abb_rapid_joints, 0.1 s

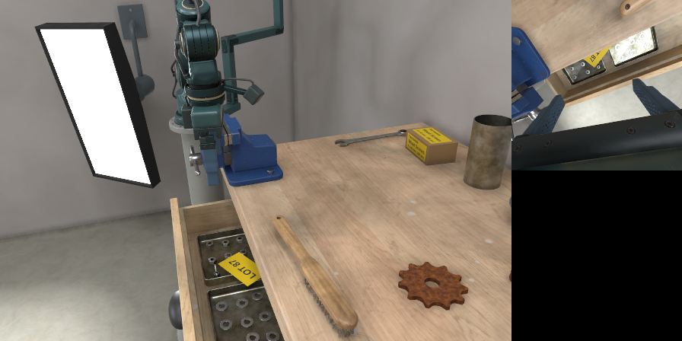R joints 47 38 77 -2 68 -79, 367 -387 1005, -3 5 -100, 56 -83 -5, 110. Camera 813 -927 1325, -49 75 -44, 85 52 -6
MoveAbsJ [47.0,38.1,77.2,-1.8,67.7,-79.2], vmax, fine, tool0;
g_MoveTo 109.6;

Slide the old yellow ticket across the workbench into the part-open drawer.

Stop;
